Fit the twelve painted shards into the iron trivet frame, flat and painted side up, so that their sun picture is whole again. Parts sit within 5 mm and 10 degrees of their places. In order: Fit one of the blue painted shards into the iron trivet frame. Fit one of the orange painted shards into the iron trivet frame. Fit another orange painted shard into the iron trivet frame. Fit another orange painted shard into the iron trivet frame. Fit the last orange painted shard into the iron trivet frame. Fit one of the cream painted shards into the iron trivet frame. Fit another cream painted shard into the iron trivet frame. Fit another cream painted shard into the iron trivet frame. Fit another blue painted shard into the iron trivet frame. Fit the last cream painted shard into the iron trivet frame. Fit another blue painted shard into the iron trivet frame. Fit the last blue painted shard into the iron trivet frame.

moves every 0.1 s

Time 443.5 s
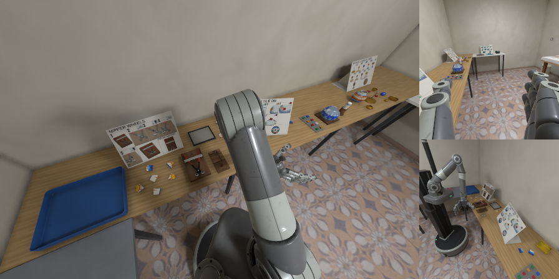C552 R609659339597507525524510404152t500408676i530590678m500590678r470590678e516559315 E524553

hold
Ri500503499r500503499
Ri500513494r500513494
Ri500520490r500520490
Ri500527483r500527483
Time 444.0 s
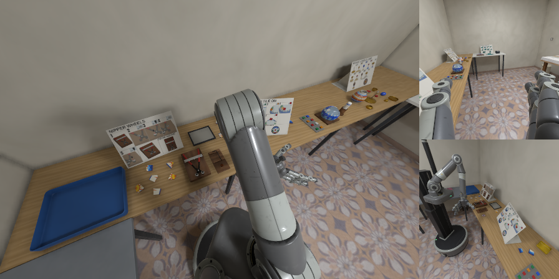C552 R609659339597507525524510404152t500408676i530606671m500590678r470606671e516559315 E524553

Ri500521485r500521485
Ri500514489r500514489
Ri500507494r500507494
hold
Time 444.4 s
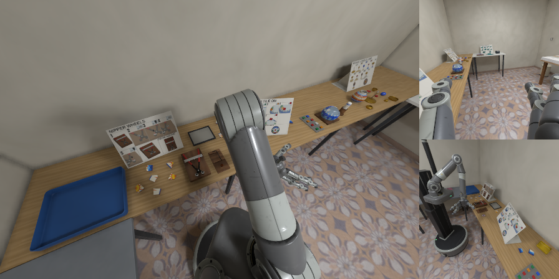C552 R609659339597507525524510403152t500407676i530623658m500590678r470623658e516559315 E524553

Rt500501500m500499500
R505500499t500509500m500491500
R513501499500500501500t500512500m500488500
R524502499500500505500t500511499m500489499
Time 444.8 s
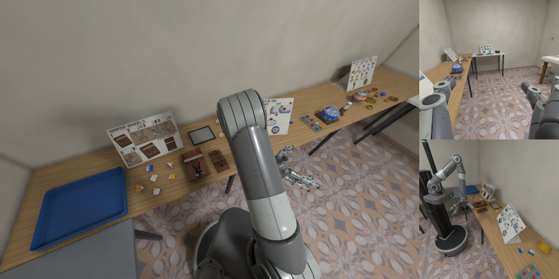C552 R613660339596509525524510403139t500417676i530624657m500579679r470624657e518560316 E524553

R534503498501499508500t500509499m500490499
R541503497505500513500t500507500m500489500
R545504498511501519500t500507500m500488500
R544504498517504522500t500507500m500488500
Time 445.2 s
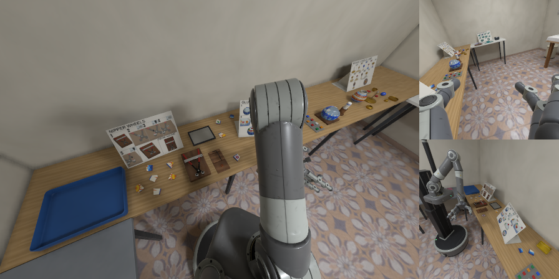C552 R632662338593527526518527405116t500426676i530625657m500566678r470625657e534551313 E524553

R539503498521506523500t500507500m500488500
R531502500522508523500t500508500m500488500
R525502500522510523500t500508499m500488500
R522503501522512523500t500509500m500488497
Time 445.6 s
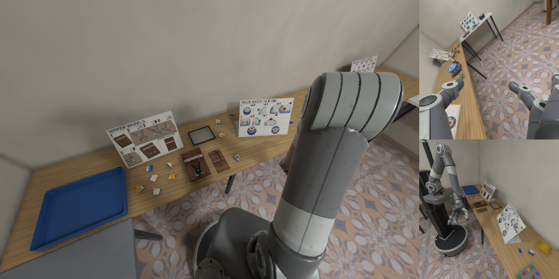C552 R645664338583549526490559420093t500435676i530625657m500551678r470625657e554540300 E524553

R519504502522514522500t500509500m500488492
R516504502521516522500t500510500m500487486
R513503502520517522500t500510500m500490486
R510504503520518521500t500510500m500496493
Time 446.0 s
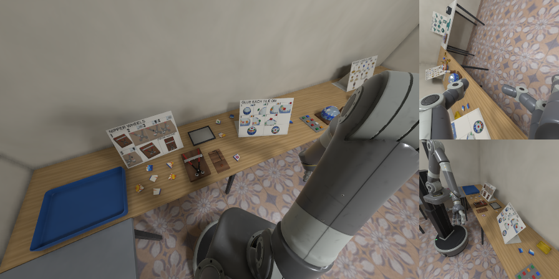C552 R651666340571566525451571451066t500445676i530625657m500535663r470625657e564536290 E524553

R507505503519520521500t500510496m500498496
R505505503517520520500t500512490
R503505504516520518500t500512485m500499498
R501505502512517514500t500510489m500499499e497503507
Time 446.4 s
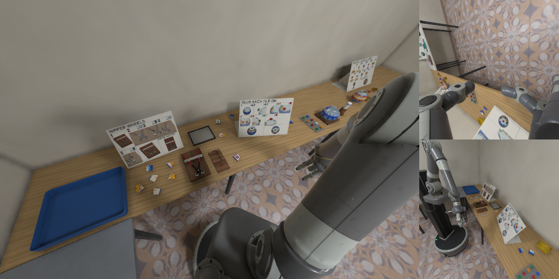C552 R653669341558578523421561489050t500460665i530625657m500534660r470625657e568535287 E524553

R500504502508512510500t500508499i500497503m500492497r500497503e492503510
R499502503505508507500t500496504i500501500m500501500r500501500e495503508
R500502501504508506500t500499499
R500503500505510507500t500502496i500500499m500499500r500500499
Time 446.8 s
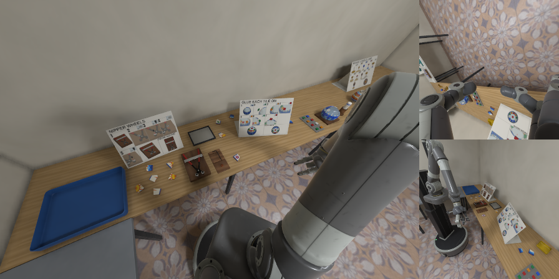C552 R652670342552583522415552506047t500463663i530624657m500533660r470624657e567536290 E524553

R500504501506511507500t500502494m500502500
R498505502507513509500t500500497i500502498r500502498
R495507504509518512500t500499498i500503497r500503497
R495507504510522513500i500503497r500503497
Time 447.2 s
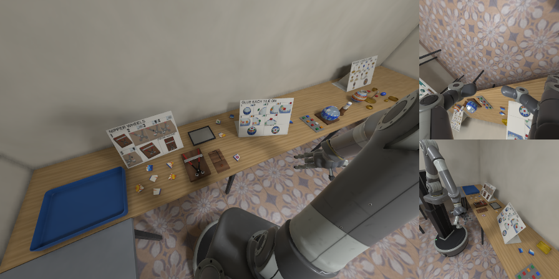C552 R651673343544587521413536534046t500464659i530621661m500534660r470621661e576536284 E524553

R492509504511525515500t500500499i500505496r500505496
R489510506512528515500i500503497r500503497
R487512506512529515500
R485514507512529515500i500505496r500505496
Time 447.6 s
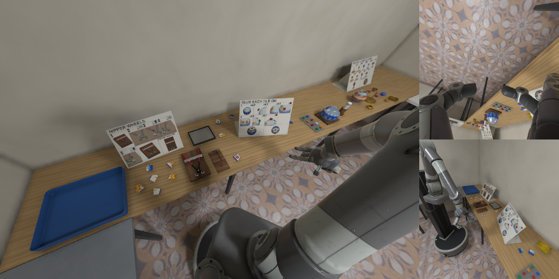C552 R646678346533592520432508573047t500464658i530619662m500534660r470619662e583538282 E524553

R483515507512529514500i500503497r500503497
R480516508512528513500
R478517508510525512500i500505496r500505496
R480517507508520510500i500505496r500505496
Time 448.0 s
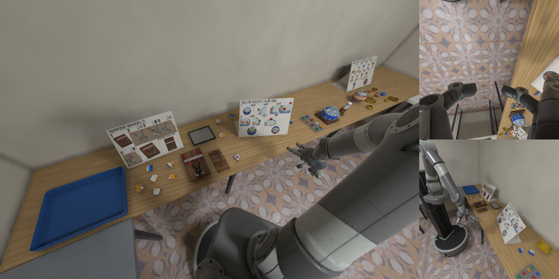C552 R637685349524594524468484594047t500464658i530621661m500534660r470621661e585540285 E524553

R483515506505511507500
R487512505503504504500i500503497r500503497
R493506502
R497501500500500500500
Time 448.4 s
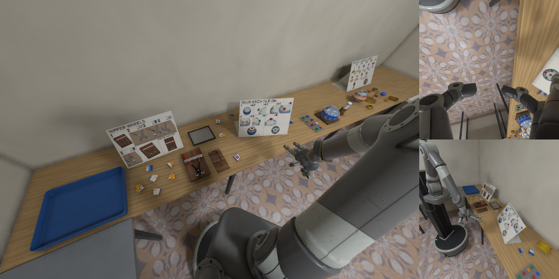C552 R632689351521594526476479595047t500464658i530624657m500534660r470624657e586542288 E524553

hold
R500500500
hold
B501500503
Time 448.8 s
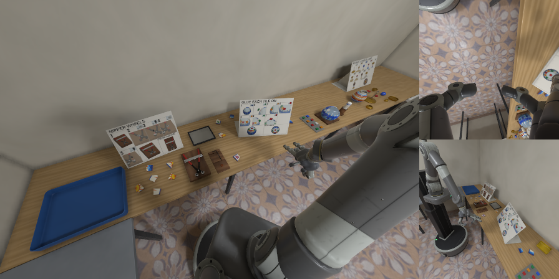C552 R632689351521594526476479595047t500464658i530625657m500534660r470625657e586542288 E524553

B502500509
B503500516
B505500522
B506500527
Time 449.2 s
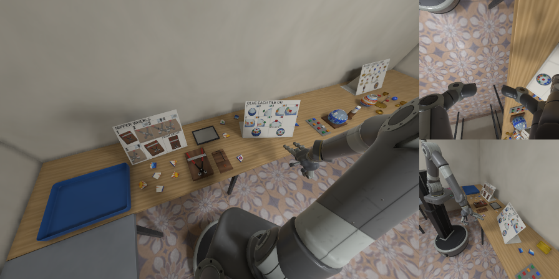C552 R632689351521594526476479595047t500464658i530625657m500534660r470625657e586542287 E524553

R500500501 B507500533
B509500539
B510500545
R499500501 B511501550
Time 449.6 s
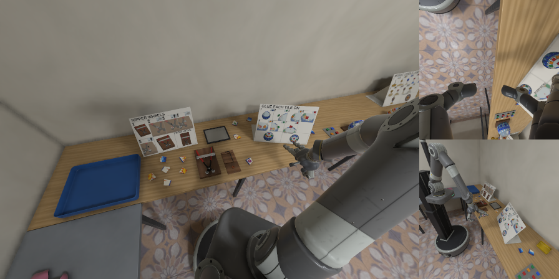C552 R632689351521594526476479595047t500464658i530625657m500534660r470625657e587542286 E524553

B512501555
B514501559
B515501563
B515501567
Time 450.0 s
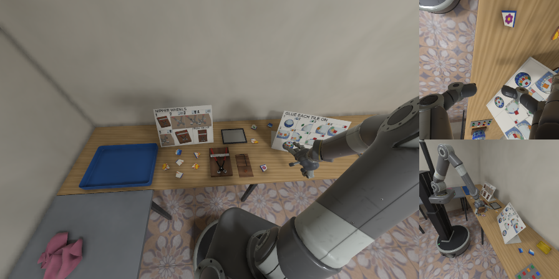C552 R632689351521594526476479595047t500464658i530625657m500534660r470625657e586542288 E524553

B515501570
R499500500 B516501573
B517501576
B518501579
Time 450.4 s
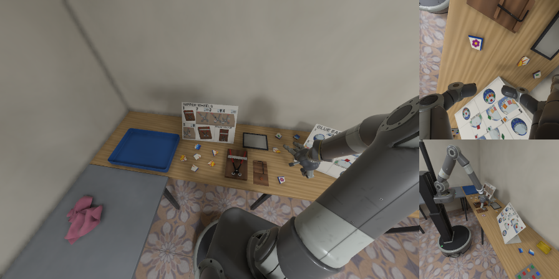C552 R631689351521594526476479595047t500464658i530625657m500534660r470625657e587542286 E524553

B519501581
B519501582
B518502583
B518502583
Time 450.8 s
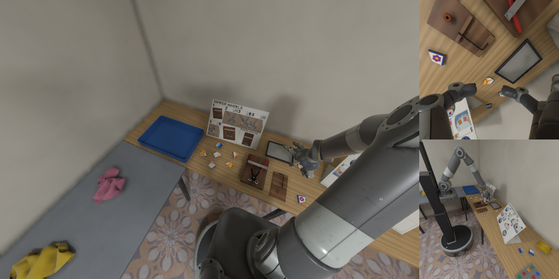C552 R631689351521594526476479595047t500464658i530625657m500534660r470625657e585542288 E524553

B519502582
B519502581
B518502580
B518502579
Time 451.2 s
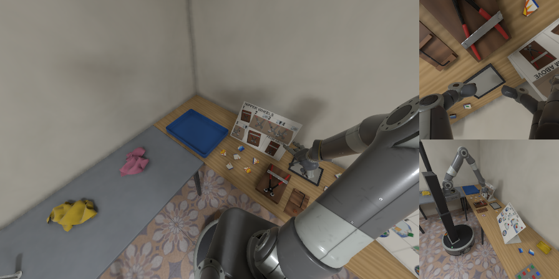C552 R631689351521594526476480595047t500464658i530625657m500534660r470625657e587542286 E524553

B517502577
B517502575
B516501571
B515501568
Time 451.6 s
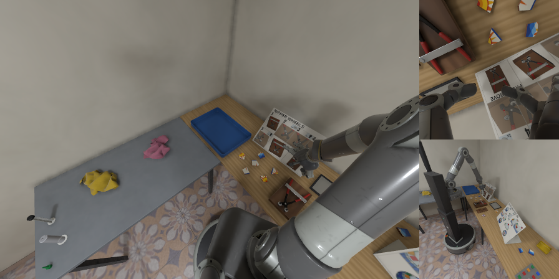C552 R631689351521594526476480595047t500464658i530625657m500534660r470625657e585542288 E524553

B515501565
B514501562
B513501557
B511501552
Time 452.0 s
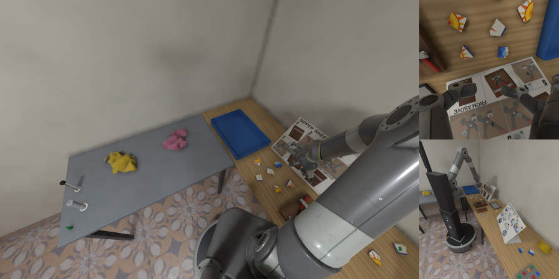C552 R631689351521594526476480595047t500464658i530625657m500534660r470625657e586542287 E524553

B510501547
R501499499 B509501542
B508501537
B507501531
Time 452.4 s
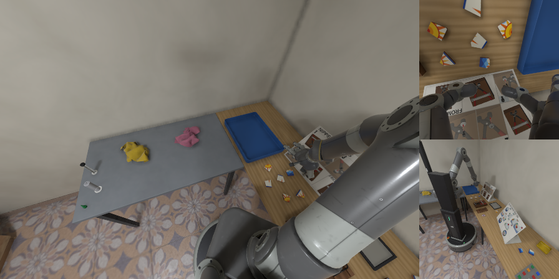C552 R632689351521594526476480595047t500464658i530625657m500534660r470625657e586542288 E524553

B506501525
B504501518
B502501512
R501500499 B501501507
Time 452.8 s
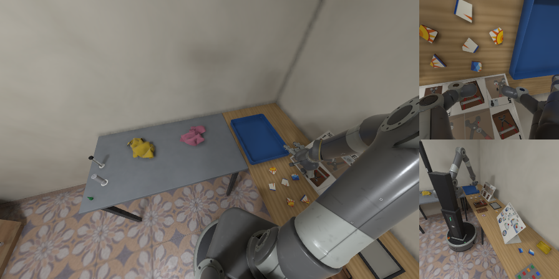C552 R632689351521594526476480595047t500464658i530625657m500534660r470625657e586542288 E524553

hold
hold
hold
B500500500 E497500
E480500
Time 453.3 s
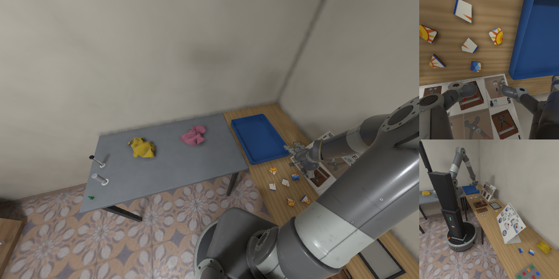C552 R632689352521594526476479595047t500464658i530625657m500534660r470625657e586542288 E524553

E451500
E417500
E389500
E375500
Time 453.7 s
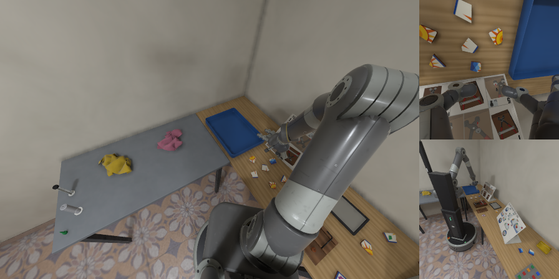C552 R591689385512594531449479583047t500464658i530625657m500534660r470625657e566542311 E506553

E376500
E393500
E424500
hold
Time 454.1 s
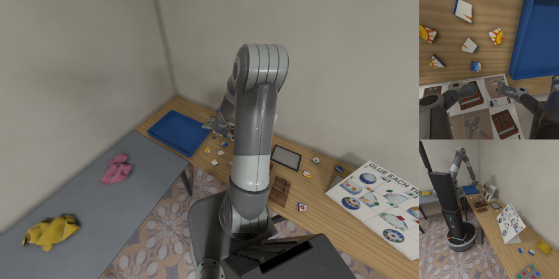C552 R510689410497594533416479550047t500464658i530625657m500534660r470625657e523542333 E479553

hold
hold
hold
hold
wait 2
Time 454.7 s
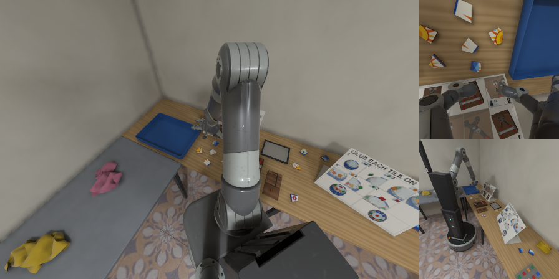C552 R499689411494594533413479544047t500464658i530625657m500534660r470625657e517542335 E475553

R503507500
R506515501500501500500
R511526502500503500500
R515533503500504500500
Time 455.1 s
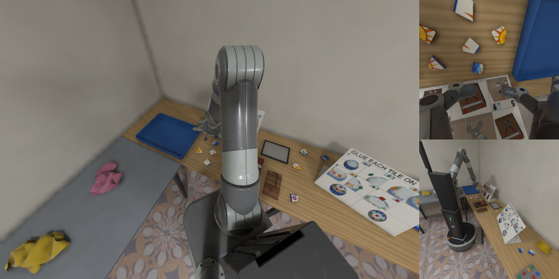C552 R501694411495594533413479546047t500464658i530625657m500534660r470625657e516545339 E475553

R516537502501504500500
R515536502501504500500
R511528502
R506518501
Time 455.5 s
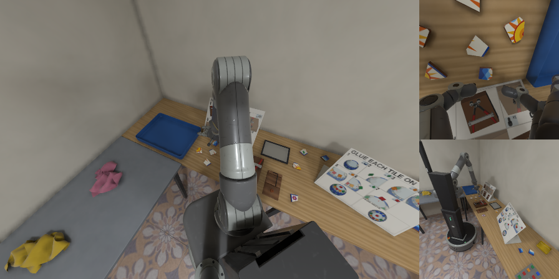C552 R508711412497594533416479550047t500464658i530625657m500534660r470625657e514555349 E475553

R502509499
hold
hold
R500500500
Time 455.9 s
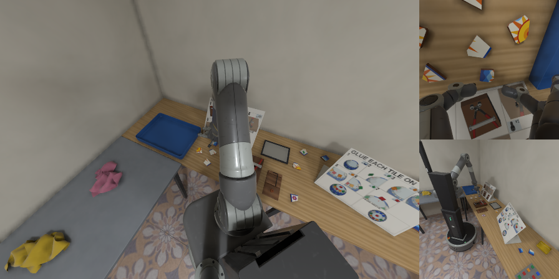C552 R509713412497594534416479550047t500464658i530625657m500534660r470625657e513557351 E475553

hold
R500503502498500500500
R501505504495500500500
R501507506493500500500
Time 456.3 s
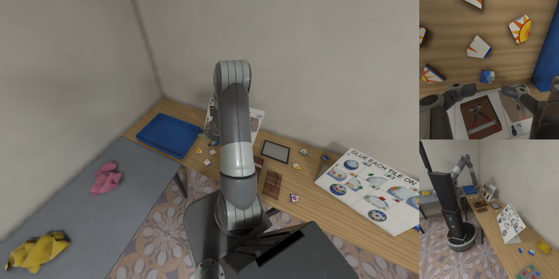C552 R509715413497596529416482551047t500464658i530625657m500534660r470625657e515558352 E475553

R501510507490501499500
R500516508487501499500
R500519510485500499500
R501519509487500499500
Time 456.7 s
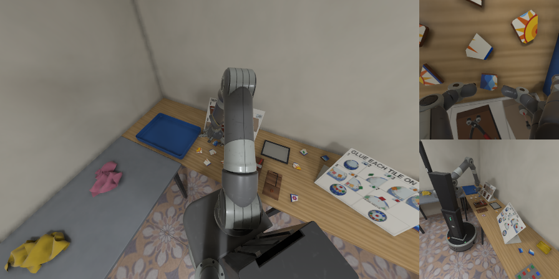C552 R509722417499600509416494554047t500464658i530625657m500534660r470625657e522567360 E475553

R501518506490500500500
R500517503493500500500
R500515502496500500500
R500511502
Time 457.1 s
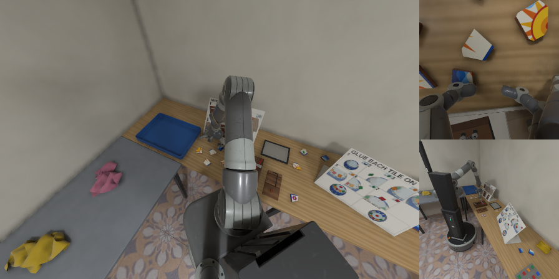C552 R509729418500600500416500555047t500464658i530625657m500534660r470625657e524577365 E475553

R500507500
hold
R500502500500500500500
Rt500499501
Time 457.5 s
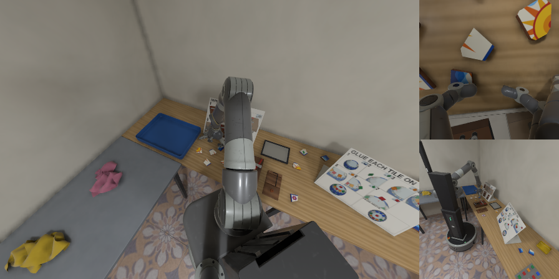C552 R510730418500600500416500555046t500465657i530625657m500534660r470625657e524578366 E475553

hold
R500501500
R500495500t500499502
R500487499501500500500
R501477498504500500500
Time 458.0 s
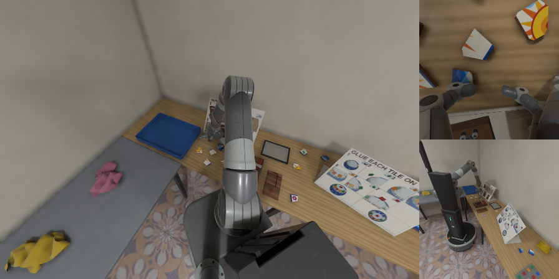C552 R510728418500600500416500555047t500464659i530625657m500534660r470625657e524576365 E475553

R502470496507500501500t500500499
R504470492511501501500
R507475487514501501500
R512481478514502501500
